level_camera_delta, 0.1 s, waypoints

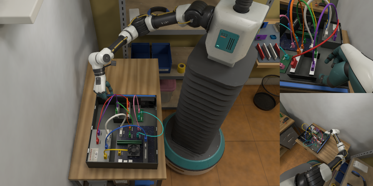R -169 1077 769, 39 92 -9, -26 2 -97, 19, tips 15 23 124, 15 71 125, 7 44 74, -10 40 66, -21 40 59. Base. Camera 1215, 0 81 59, 100 0 0

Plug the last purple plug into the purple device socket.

R491491542521486506502t500498500i500501500m500500500r500500500l500499501 B500500500
